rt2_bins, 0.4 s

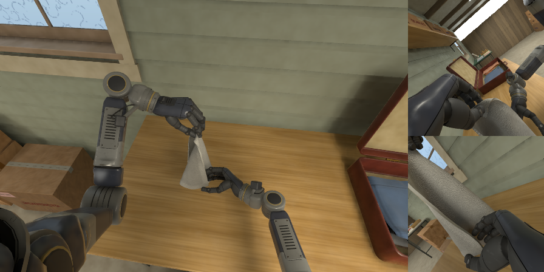R 428 60 955, -22 94 -26, 97 23 0, 35, tips 15 22 124, 21 73 125, 4 72 125, -12 73 122, -27 75 109. L 476 94 1160, -1 -50 -86, 0 86 -50, 0, tips 20 -44 122, 23 -59 126, 4 -57 125, -13 -52 121, -27 -54 109. Base. Head 9 49. Camera 111 12 1575, 65 10 -75, 15 -99 0

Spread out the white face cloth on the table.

0 128 128 128 128 128 128 161 128 128 128 128 128 128 128 128 128 128 128 128 128 128 128 128 128 128 128 128 128 255 128 128 128 128 128 128 128 128 128 128 128 128 128 128 128 128 128 128 128 128
